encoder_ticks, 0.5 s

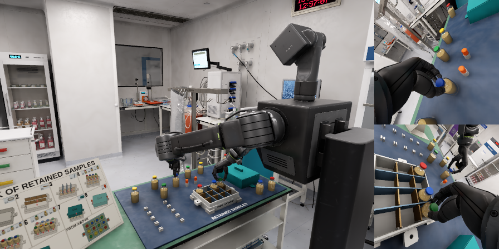R joints 72 34 -107 109 34 -43 55, 454 -16 987, 0 0 -100, 71 71 0, 22, tips 13 22 105, 20 55 105, 5 57 106, -8 34 52, -18 33 47. L joints 69 32 -92 62 94 -34 -22, 635 152 983, 0 0 -100, -71 71 0, 18, tips 12 -22 105, 20 -54 105, 5 -53 106, -8 -34 56, -18 -33 50. Torso joints 906. Base. Camera -328 695 1515, 82 -53 -22, -54 -84 1
2868,2430,828,3283,2438,1553,2671,22,13,22,105,20,55,105,5,57,106,-8,34,52,-18,33,47,2832,2413,1000,2754,3112,1657,1799,18,12,-22,105,20,-54,105,5,-53,106,-8,-34,56,-18,-33,50,906,0,0,2048

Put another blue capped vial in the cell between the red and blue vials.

3013,2564,716,3407,2598,1685,2442,30,13,18,105,20,60,105,5,60,105,-8,34,55,-18,33,48,2854,2432,992,2793,3095,1646,1837,3,13,-28,104,19,-53,105,5,-51,105,-8,-34,52,-18,-33,48,906,0,0,2048
